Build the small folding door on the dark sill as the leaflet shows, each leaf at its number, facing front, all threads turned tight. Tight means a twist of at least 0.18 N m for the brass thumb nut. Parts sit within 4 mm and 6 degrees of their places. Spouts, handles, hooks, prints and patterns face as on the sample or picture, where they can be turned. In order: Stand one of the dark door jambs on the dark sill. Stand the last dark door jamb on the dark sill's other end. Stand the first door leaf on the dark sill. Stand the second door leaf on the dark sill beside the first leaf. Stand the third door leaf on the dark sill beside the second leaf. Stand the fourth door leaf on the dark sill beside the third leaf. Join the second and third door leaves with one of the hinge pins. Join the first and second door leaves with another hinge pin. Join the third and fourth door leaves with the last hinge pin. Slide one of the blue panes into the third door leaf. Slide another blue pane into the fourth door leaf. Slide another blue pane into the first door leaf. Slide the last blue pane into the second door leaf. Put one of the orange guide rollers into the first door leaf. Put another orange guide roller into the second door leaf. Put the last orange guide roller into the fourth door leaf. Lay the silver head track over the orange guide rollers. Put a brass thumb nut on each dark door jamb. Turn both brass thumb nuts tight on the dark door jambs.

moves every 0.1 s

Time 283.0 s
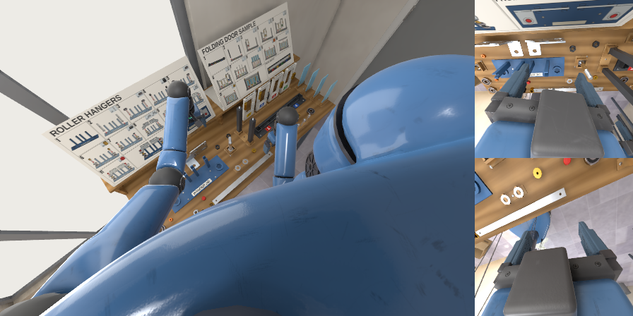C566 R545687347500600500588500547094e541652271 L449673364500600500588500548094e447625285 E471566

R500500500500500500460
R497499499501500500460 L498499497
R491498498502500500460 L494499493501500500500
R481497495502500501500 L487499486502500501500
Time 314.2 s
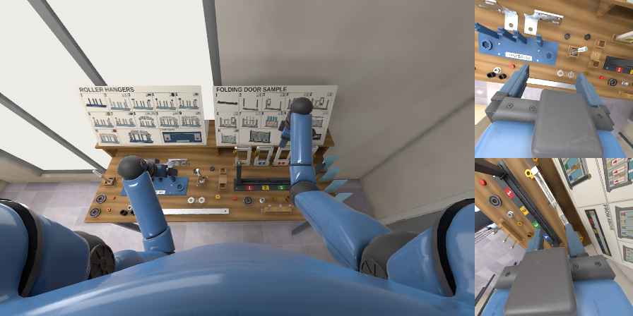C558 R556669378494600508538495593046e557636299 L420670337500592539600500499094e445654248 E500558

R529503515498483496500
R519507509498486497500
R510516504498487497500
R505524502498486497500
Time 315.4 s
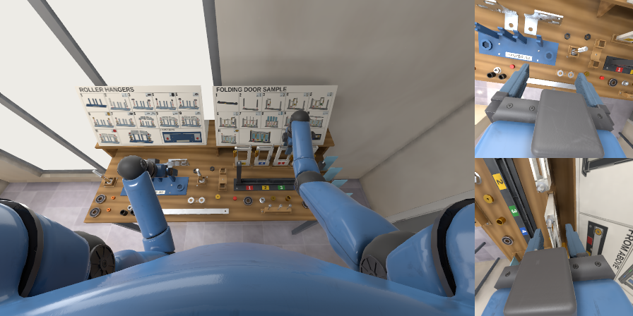C558 R568695384500600500499500600046e560632305 L420670337500592539600500500094e445654248 E500558

hold
hold
hold
R500500500
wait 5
R500499500500500500460
R500499500500500500460
R500500500500500500460
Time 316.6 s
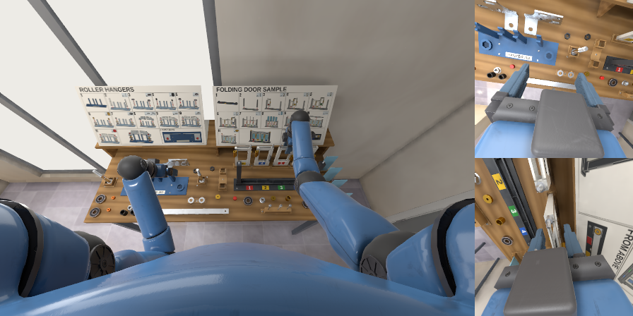C558 R568695385500600501499499600032e560632305 L420670337500592539600500500094e445654248 E500558

R500500500500500500460
hold
hold
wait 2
R500496500
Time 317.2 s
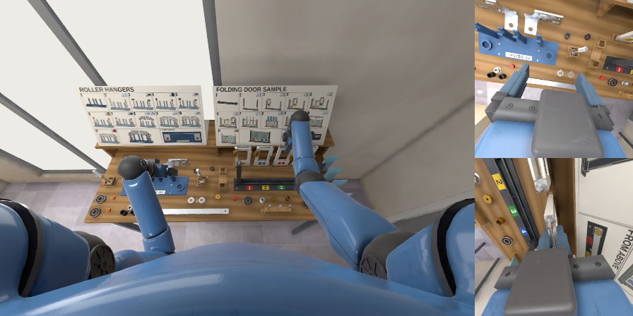C558 R568695385500600501499499600013e560632305 L420670337500592539600500500094e445654248 E500558

R500491500
R500486499
R500482498499500500500
R500482493500500500500
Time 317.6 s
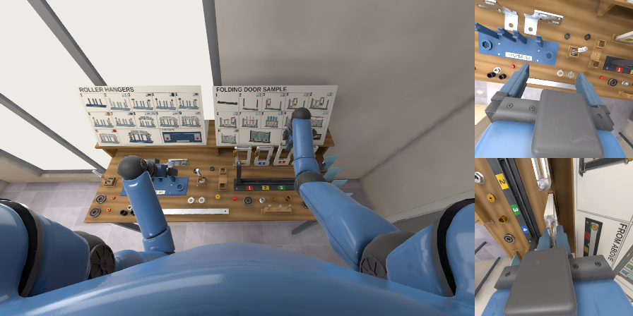C558 R568690384500600500499500600013e560632305 L420670337500592539600500500094e444654248 E500558

R500488485
R500495475502500500500
R499496470503500500500
R494496471503500500500
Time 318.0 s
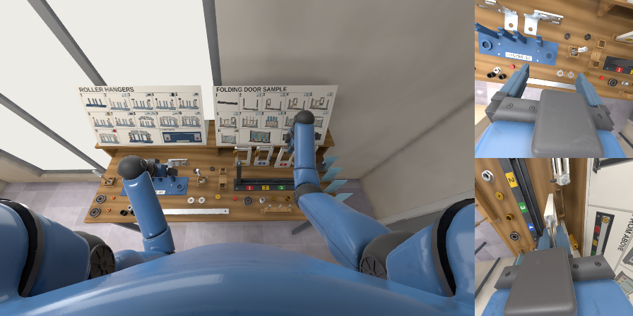C558 R568686375500600503500497600013e559640294 L420670337500592539600500499094e444654248 E500558

R487497479
R476499488
R464500496500500500500
R456500499
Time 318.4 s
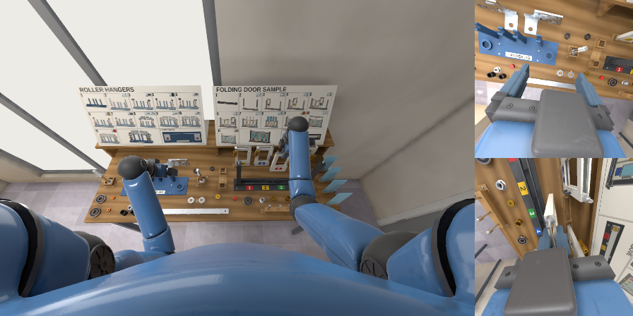C558 R558686369500600505500495600013e555644288 L420670337500592539600500500094e444654248 E500558

R451500500
R448500499
R448499499
R452499498
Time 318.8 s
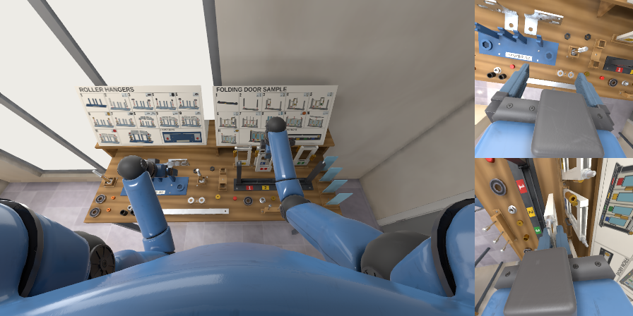C558 R536686369500600505500495600013e547643288 L420670337500592539600500500094e445654248 E500558

R458499497
R468500493
R479501485498500501500
R488502477497500501500
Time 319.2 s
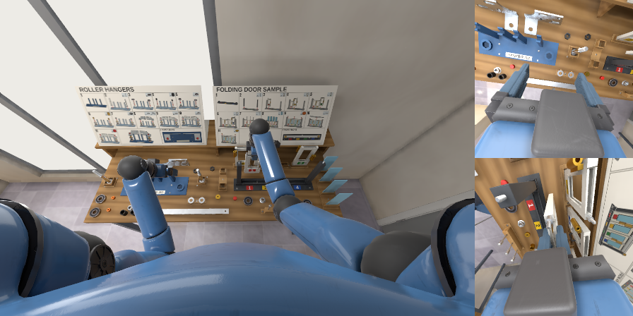C558 R521687365500600504500496600013e542643287 L420670337500592539600500500094e445654248 E500558

R494502472497500500500
R497503474497500500500
R498503482
R498503490
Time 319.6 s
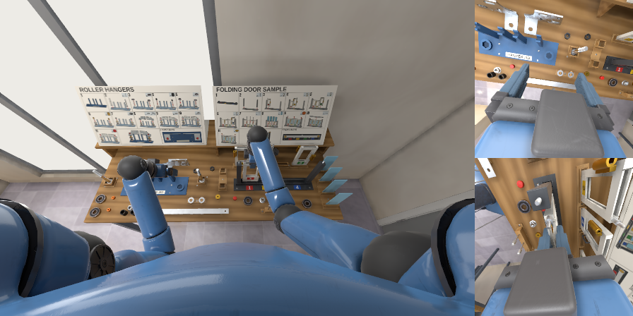C558 R519688355500600500500500600013e542646281 L420670337500592539600500499094e444654249 E500558

hold
hold
hold
hold
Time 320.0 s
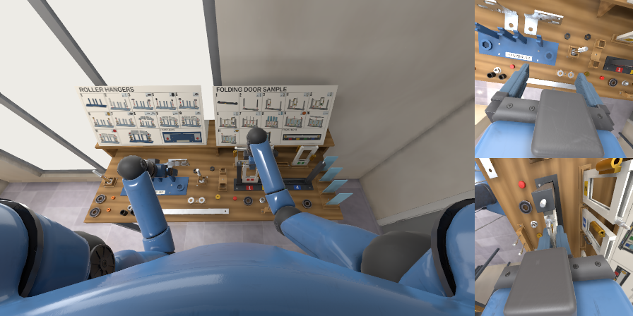C558 R519689354500600500500500600013e542647280 L420670337500592539600500500094e445654248 E500558

hold
hold
hold
hold
R499500500
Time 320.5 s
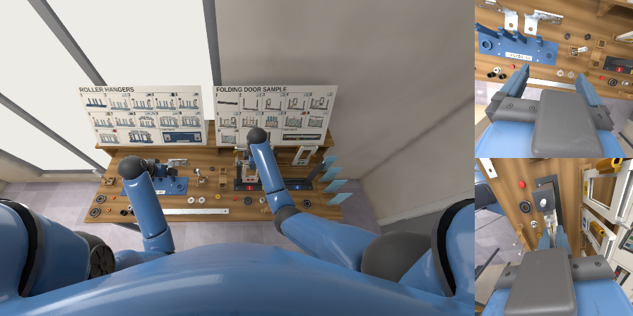C558 R519689354500600500500500600013e542647280 L420670337500592539600500500094e445654248 E500558

R498501499
R499503499
R500504499
R500504500
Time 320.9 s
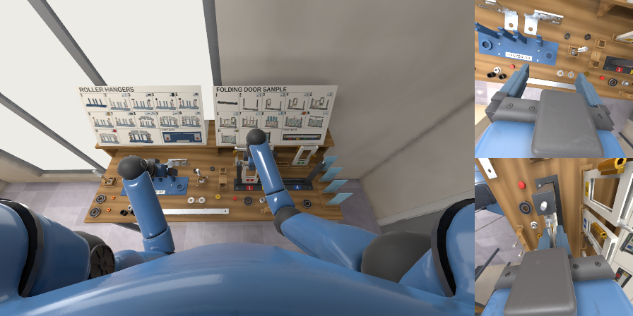C558 R518691354500600500500500600013e542647280 L420670337500592539600500500094e445654248 E500558

R500504500
R500504500
R500504500
R500504500
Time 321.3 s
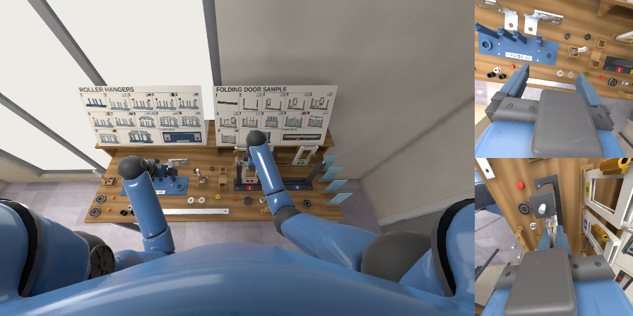C558 R518693354500600500500500600013e542647279 L420670337500592539600500500094e445654248 E500558

R500503499
R500503499
R500503500
R500502500
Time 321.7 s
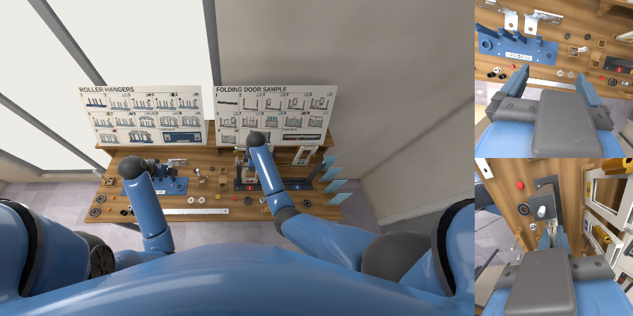C558 R518694354500600500500500600013e542647279 L420670337500592539600500500094e445654248 E500558

hold
hold
R500501500500500500522
hold
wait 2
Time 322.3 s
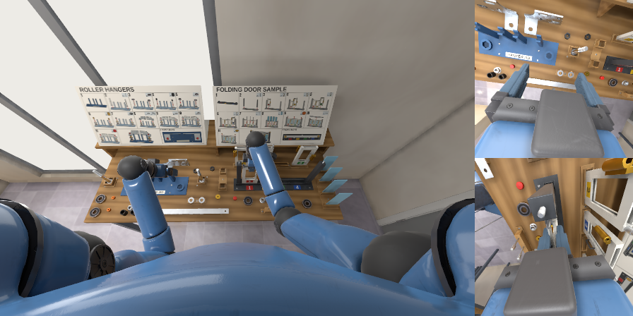C558 R518694355500600500500500600018e542647279 L420670337500592539600500500094e445654248 E500558

hold
hold
hold
hold
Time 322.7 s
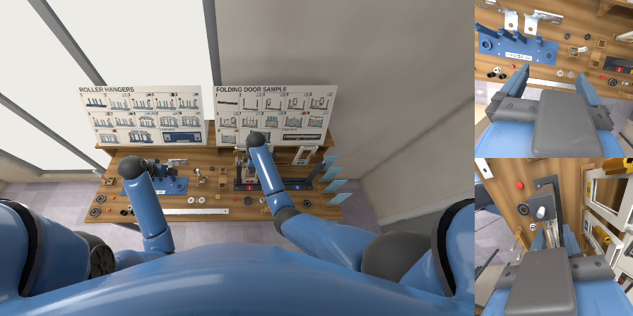C558 R518695354500600500500500600035e542647279 L420670337500592539600500500094e445654248 E500558

R500497499
R500492500
R500484500
R500476501
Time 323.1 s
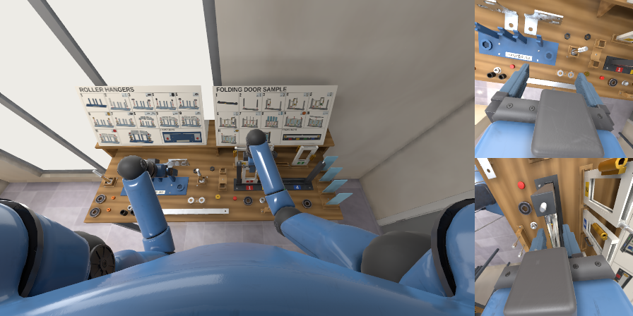C558 R518691354500600500500500600035e542647280 L420670337500592539600500500094e445654248 E500558

R498475504
R496481509
R493487519
R490492530
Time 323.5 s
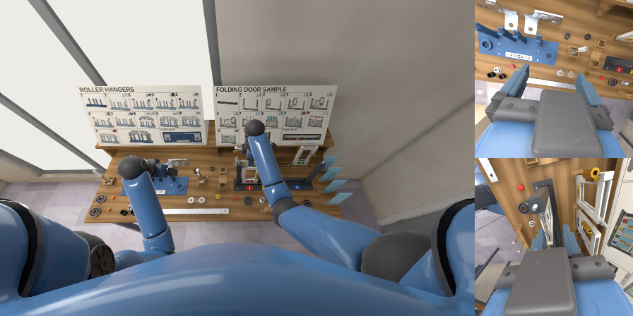C558 R516682361500600500500500600035e540644286 L420670337500592539600500500094e444654249 E500558

R487494538
R486494543
R486495541
R489498533
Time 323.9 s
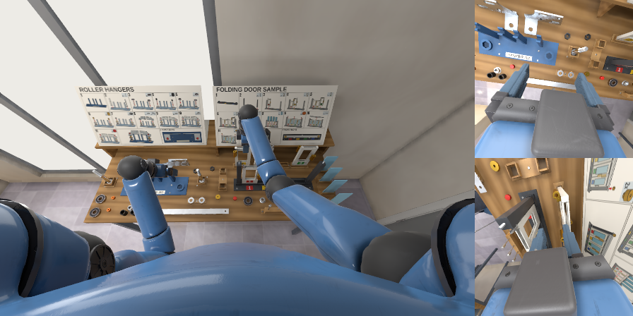C558 R510680378500600499500501600035e535632301 L420670337500592539600500500094e445654248 E500558

R492505523
R496514514
R498522507
R500528503
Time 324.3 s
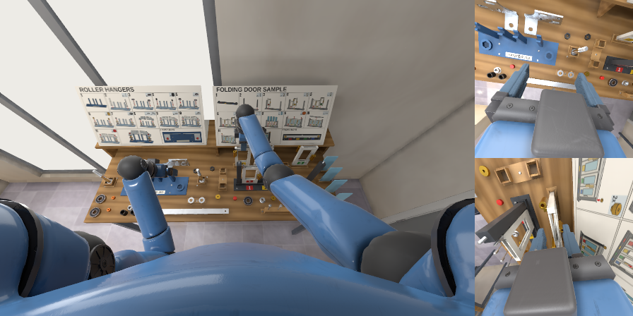C558 R508688384500600499500501600035e533626308 L420670337500592539600500500094e445654248 E500558

R500526501
R500519500
R500511500
hold
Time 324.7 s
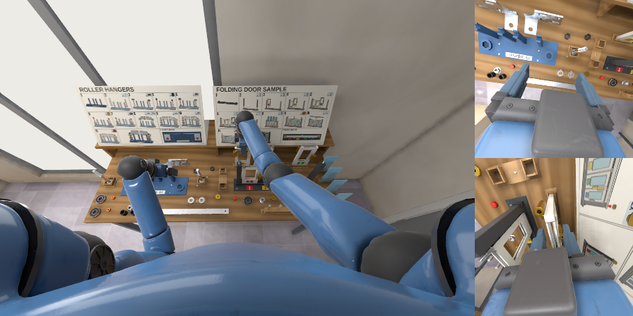C558 R508695384500600500500500600035e533625309 L420670337500592539600500500094e445654248 E500558

hold
hold
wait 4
R500500500500500500464
hold
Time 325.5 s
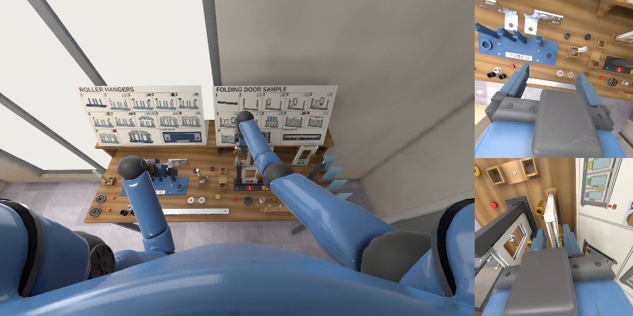C558 R508695384500600500500500600035e533625309 L420670337500592539600500500094e445654248 E500558

hold
hold
hold
hold
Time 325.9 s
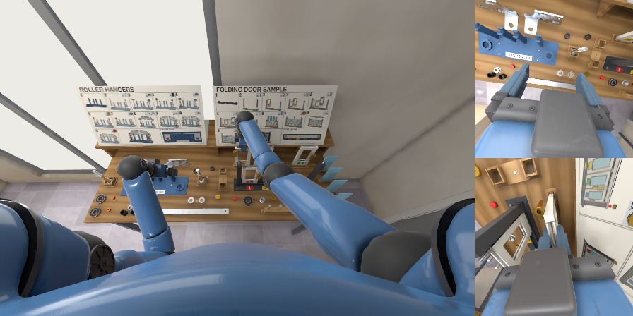C558 R508695384500600500500500600013e533625309 L420670337500592539600500500094e445654248 E500558

R500496500
R500491500
R500485499
R500481497
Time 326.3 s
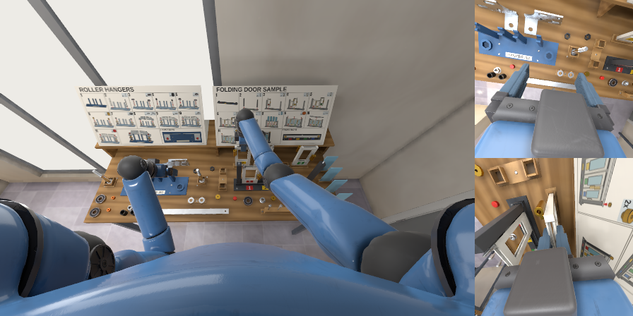C558 R508692384500600500500500600013e533625308 L420670337500592539600500500094e445654248 E500558

R500482492501500500500
R500489483502500500500
R501495474503500500500
R503496469503500500500
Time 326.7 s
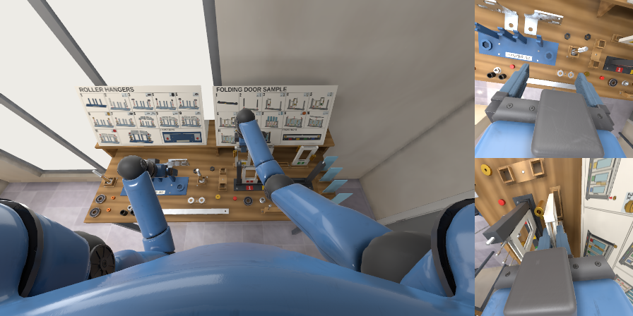C558 R509687377500600503500497600013e535633300 L420670337500592539600500499094e445654248 E500558

R509497472502500500500
R517498482
R528499491
R540500498
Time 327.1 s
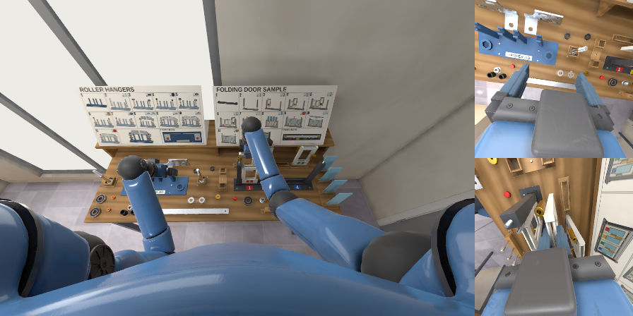C558 R516686369500600505500495600013e539641291 L420670337500592539600500499094e445654249 E500558

R548500500
R551500500
R547499499501500499500
R539499496
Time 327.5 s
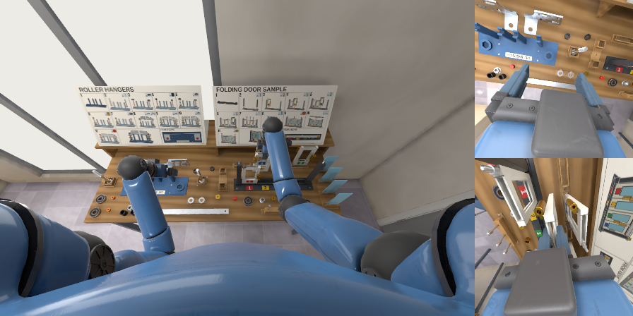C558 R537686368500600505500495600013e547643287 L420670337500592539600500499094e444654248 E500558

R527500490
R516501482501500500500
R508502475
R503502471
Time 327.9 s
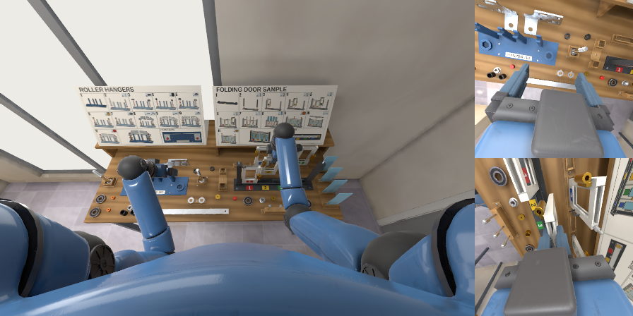C558 R546687361500600506500494600013e551647280 L420670337500592539600500499094e444654248 E500558

R499502475
R495501483501500500500
R492501492500500500500
R491502498498500500500
